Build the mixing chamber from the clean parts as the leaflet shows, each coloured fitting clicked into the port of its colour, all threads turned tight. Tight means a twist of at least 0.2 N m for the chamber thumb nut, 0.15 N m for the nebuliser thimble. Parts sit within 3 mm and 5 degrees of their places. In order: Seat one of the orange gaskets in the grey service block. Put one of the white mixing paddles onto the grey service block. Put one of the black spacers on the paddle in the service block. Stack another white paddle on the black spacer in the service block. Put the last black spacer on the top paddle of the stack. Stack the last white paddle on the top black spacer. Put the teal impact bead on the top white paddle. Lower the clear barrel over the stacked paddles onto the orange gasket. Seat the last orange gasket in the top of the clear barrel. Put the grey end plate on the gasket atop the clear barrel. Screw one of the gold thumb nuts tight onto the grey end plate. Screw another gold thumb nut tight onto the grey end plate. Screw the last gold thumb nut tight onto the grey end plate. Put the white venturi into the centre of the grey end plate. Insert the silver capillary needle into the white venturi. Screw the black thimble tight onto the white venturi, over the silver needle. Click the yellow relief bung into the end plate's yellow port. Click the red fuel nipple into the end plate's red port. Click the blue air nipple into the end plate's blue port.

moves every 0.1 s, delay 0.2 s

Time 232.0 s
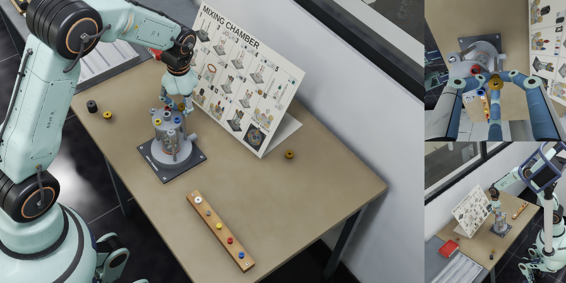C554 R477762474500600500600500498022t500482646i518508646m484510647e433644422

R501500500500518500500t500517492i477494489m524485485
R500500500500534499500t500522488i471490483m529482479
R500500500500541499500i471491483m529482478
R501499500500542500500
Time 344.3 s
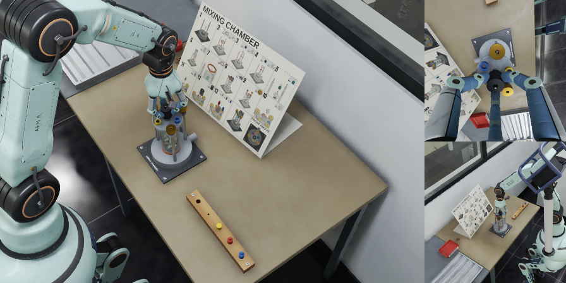C554 R467756467500600500404500528025t500480646i518510646m482510646e425637414

R500499500500556500500
R500499500500556500500
R500500500500556500500
R501499500499556500500
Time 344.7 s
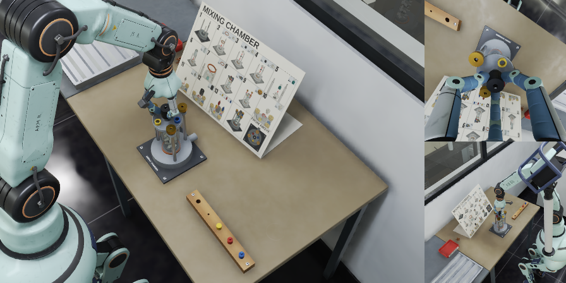C554 R467756467500600500457500590025t500480646i518510646m482510646e425637414

R501499500499555500500
R500499500500556500500
R500499500500555500500
R500499500500555500500
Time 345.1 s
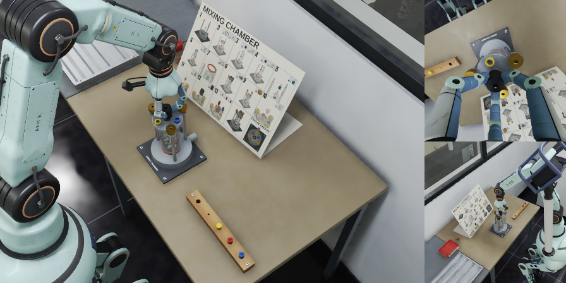C554 R467756467500600500538500592025t500479646i518509646m483510646e425637414

R500499500500555500500
R500499500500556500500
R500499500500555500500
R500499500500556499500
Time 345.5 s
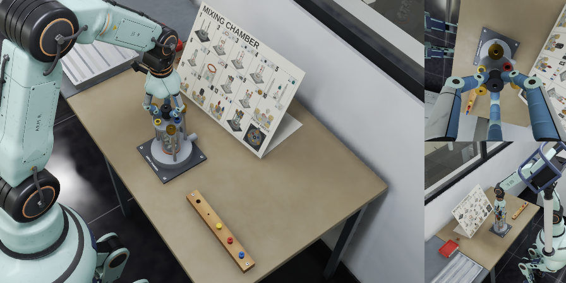C554 R467756467500600500594500534025t500479646i518509646m483510646e425637414

R500499500500556499500
R500499500500555500500
R500499500500556500500
R500499500500555500500
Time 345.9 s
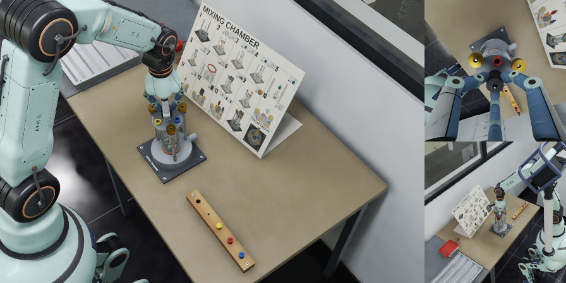C554 R467756467500600500588500453025t500479646i517509646m482510646e425637414

R500499500500555500500
R500499500500555500500
R500499500500555500500
R500499500500551500500t500506498i492497497m507495497
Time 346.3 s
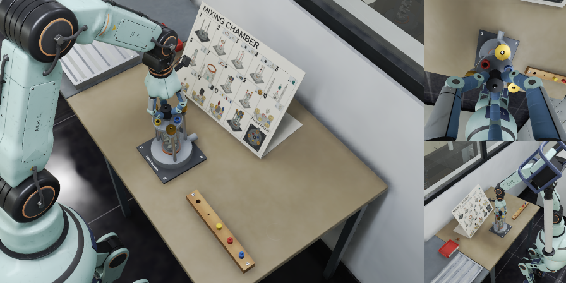C554 R467756467500600500523500403025t500479646i517510646m482510646e425637414

R500499500499529500500t500502499i497499499m503498499
R500500500499502500500t500499500i501500500m499500500
R500500500500475500500t500497500i503501500m497502500
R500500500500455500500t500496500i503502500
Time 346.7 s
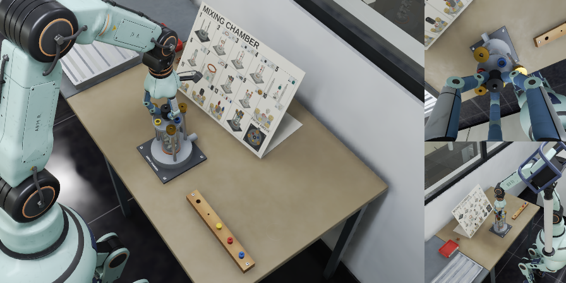C554 R467756467500600500458500409025t500479646i518510646m482510647e425637414

R500501500500447500500
R500501500500444500500i502501500m498501500
R500500500500445500500i502501500m498501500
R500500500500444501500
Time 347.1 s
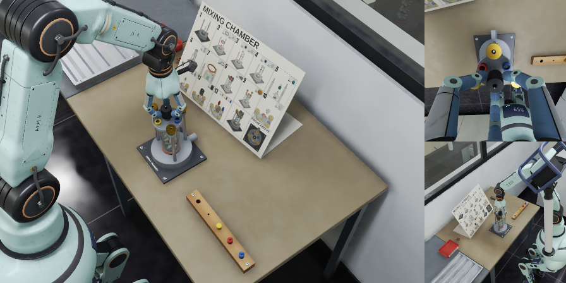C554 R467756467500600500514500401032t500475646i521512647m479512647e425637414

R500500500500444501500
R500500500501445500500
R500500500501445500500t500499500
R500500500500446500500
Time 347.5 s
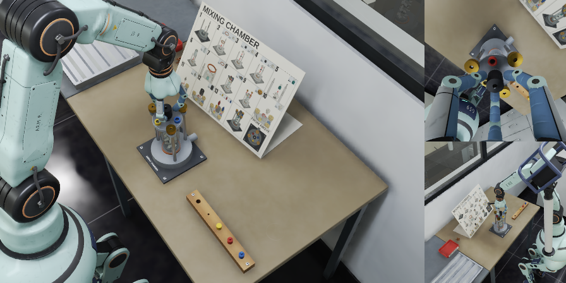C554 R467756467500600500583500444035t500475646i522513647m477512647e425638414

R500500500500445500500
R500500500500445500500
R500500500500445500500
R500500500500445500500
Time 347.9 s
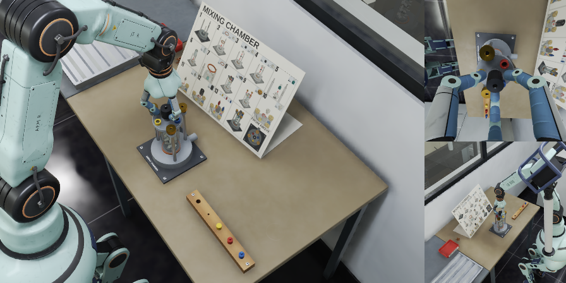C554 R467756467500600500597500524036t500474646i522513647m477513647e425637414

R500500500500445500500
R500500500500445500500
R500500500500445500500
R500500500500445500500
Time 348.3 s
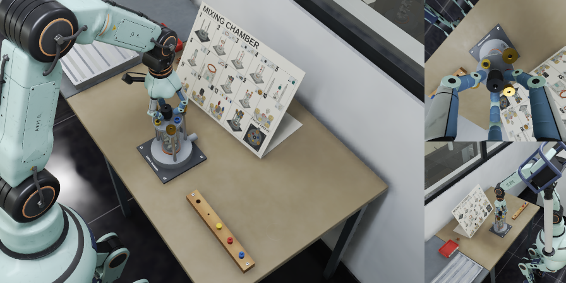C554 R467756467500600500547500588036t500474646i522513647m477513647e425637414

R500500500500446500500
R500500500500445500500
R500500500500446500500
R500500500500445500500
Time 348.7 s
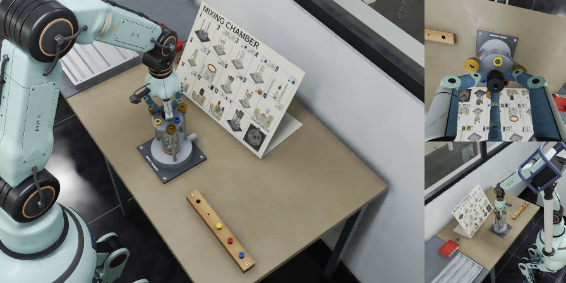C554 R467756467500600500466500594036t500474646i522513647m477513647e425637414

R500500500500445500500
R500500500500444500500
R500500500500444500500
R500500500500445500500
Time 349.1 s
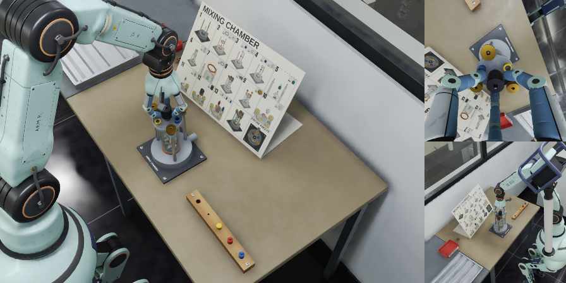C554 R467756467500600500408500539036t500474646i522513647m477513647e425637414

R500500500500446500500
R500500500500450500500t500504500i496498500m505498500
R500500500501471500500
R500500500501493500500t500504500i496498500m505497500
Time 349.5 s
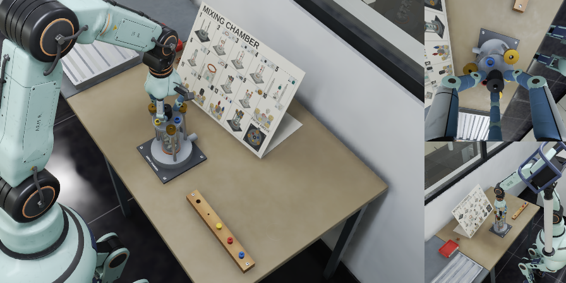C554 R467756467500600500410500456036t500474646i522513647m477513647e425638414

R500500500500502500500t500504500i495498500m505497500
Rt500504500i495498500m501499499
R500500500500501500500t500500501i499499499m502499499
Rt500503499i495497497m507496497
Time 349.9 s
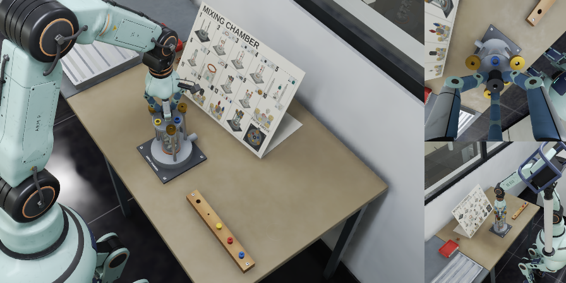C554 R467756467500600500423500436027t500478646i519511647m482511647e425637414

R500500500500504500500t500506497i491495495m511494495
R500500500500523500500m510494496
R501500500500544500500
R501500500500553500500m509494496
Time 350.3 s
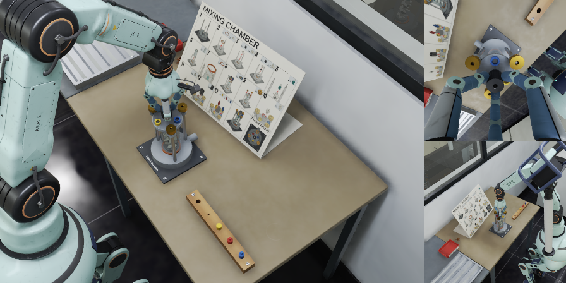C554 R467756467500600500421500438025t500479647i518510646m483510647e425637414

R500500500499554500500t500506497i490495496m510493495
R500500500499556500500t500507497i489495495m511492494
R500500500500555500500i488495495m512492494
R500499500500554500500
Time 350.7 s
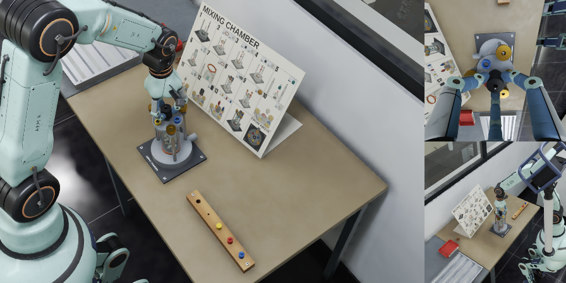C554 R467756467500600500400500507025t500480646i518510646m483510647e425638414

R500499500500555500500t500508497
R500499500499555500500
R500499499499555500500
R500500500500554500500
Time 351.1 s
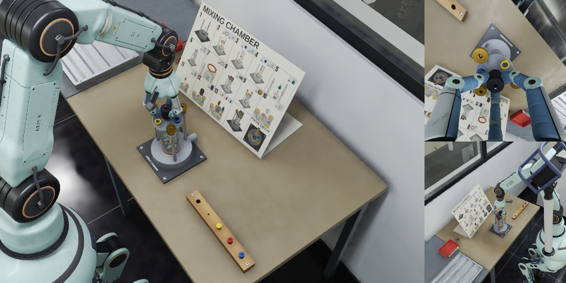C554 R467756467500600500438500578024t500480646i518510646m483510647e425637414

R500499500500555500500
R500499500500556500500
R500499500500555500500
R500499500500554500500
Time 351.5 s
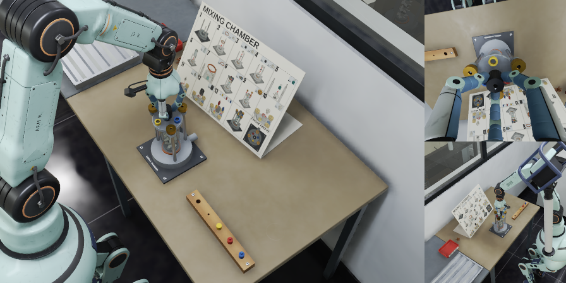C554 R467756467500600500516500599024t500480646i518510646m483510647e425638414

R500499500500555500500
R500499500500555500500
R500499500500554500500
R500499500499555500500
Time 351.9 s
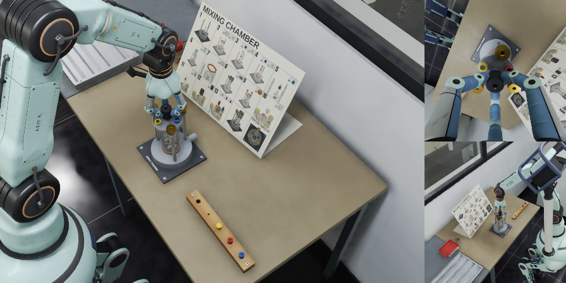C554 R467756467500600500584500554024t500480646i518510646m483510647e425637414

R500499500499555500500
R500499500500554500500
R500499500500554499500
R500499500500556499500
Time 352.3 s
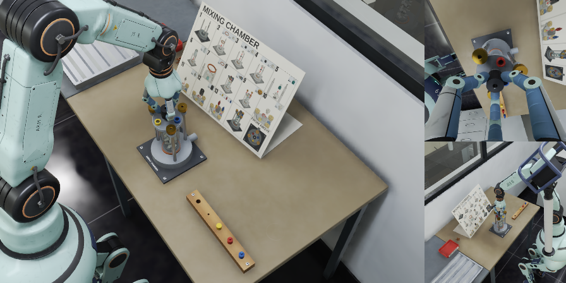C554 R467756467500600500597500474024t500480646i517510646m483510647e425638414

R500499500500555500500
R500499500500555500500
R500499500500556500500
R500499500500555500500
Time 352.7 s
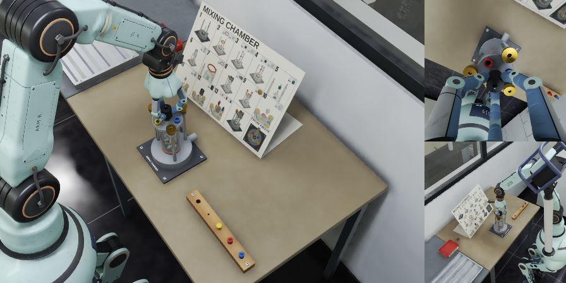C554 R467756467500600500547500412024t500480646i517510646m483510647e425638414

R500499500500550500500t500506497i491496496m509494496
R500499500500528500500t500502499i497499499m503498499
R500500500500502500500t500499500i501501500m499501500
R500500500500475500500t500497500i503502500m497502500
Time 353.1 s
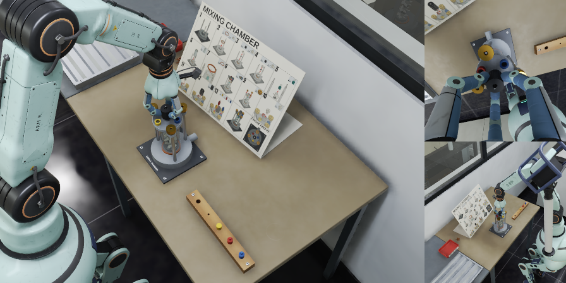C554 R467756467500600500468500405024t500480646i517510646m483510647e425637414

R500500500500455500500t500495500i504502500m496502500
R500500500500447500500
R500501500500446500500t500498500m497502500
R500501500500446500500i501501500m499501499
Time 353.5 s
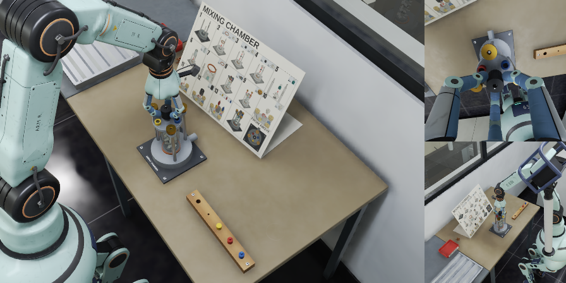C554 R467756467500600500497500400031t500476646i520512647m480511647e425637414

R500500500500445500500
R500500500500445500500
R500500500500445500500
R500500500500445500500
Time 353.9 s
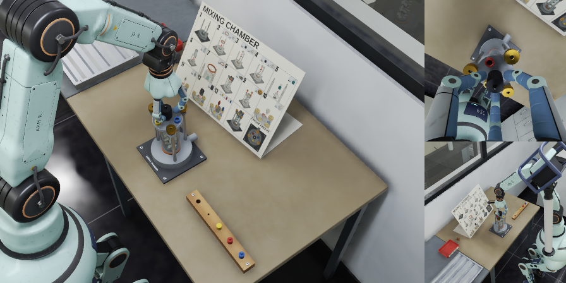C554 R467756467500600500571500430036t500474646i522513647m478513647e425638414

R500500500500445501500
R500500500500446501500
R501500500501445500500
R500500500501445500500
